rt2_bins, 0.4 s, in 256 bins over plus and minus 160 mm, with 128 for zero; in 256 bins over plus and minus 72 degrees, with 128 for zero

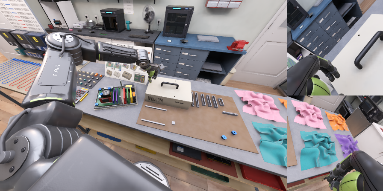R 348 -470 218, 0 0 -100, 82 -57 0, 0, tips 14 43 123, 24 50 125, 6 51 126, -10 41 60, -21 40 55. L 590 233 150, 0 0 -100, -100 9 0, 34, tips 16 -23 124, 23 -71 125, 6 -71 124, -10 -40 65, -21 -39 59. Base. Head 28 48. Camera 92 36 571, 59 32 -74, 47 -88 0

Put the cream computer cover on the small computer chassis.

0 128 128 128 128 128 128 255 128 128 128 128 128 128 128 128 128 128 128 128 128 128 128 140 84 145 128 128 154 153 128 130 128 128 127 128 128 126 128 128 128 128 128 128 128 128 128 128 128 128
